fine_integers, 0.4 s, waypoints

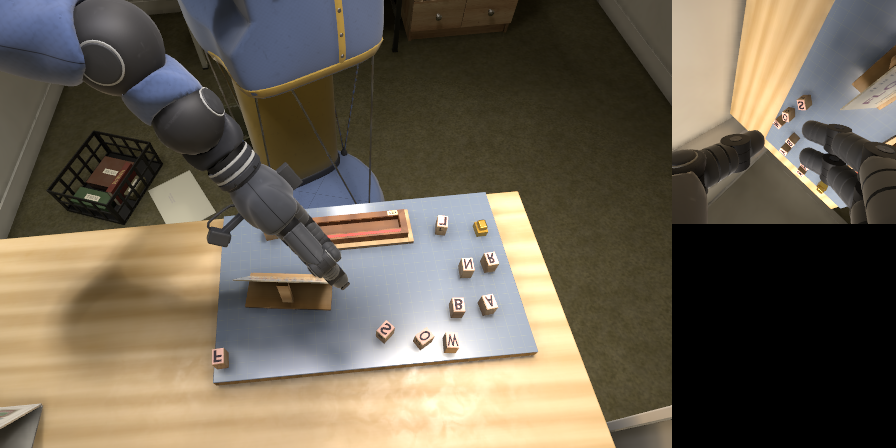R 695 -243 1034, 52 34 -78, -84 3 -55, 36, tips 0 -31 176, 15 27 178, -15 27 178. Camera 944 -335 1572, -48 21 -85, 46 89 -4
69474,-24325,103418,-18221,16858,-2158,3621,0,-3139,17637,1517,2732,17764,-1517,2733,17764

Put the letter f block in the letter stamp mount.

68975,-34784,99896,-15124,20562,2221,3604,0,-3039,17637,1517,2820,17794,-1517,2820,17794
